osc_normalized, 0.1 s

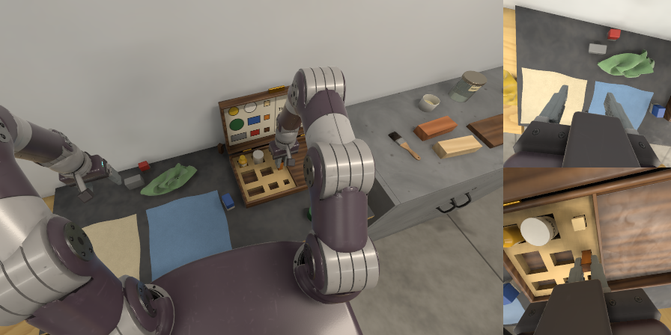R 480 -254 67, 0 0 -100, 8 -100 0, 17. L 449 320 216, 18 2 -98, 8 -100 -1, 70. Base. Head -14 57. Camera 11 -17 835, 52 -13 -84, -25 -97 0

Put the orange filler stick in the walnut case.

[0.002, 0.004, -0.019, 0.000, 0.000, 0.000, 0.73, 0.000, 0.000, 0.000, 0.000, 0.000, 0.000, -0.49, 0.000, 0.000, 0.000, 0.000, 0.000]
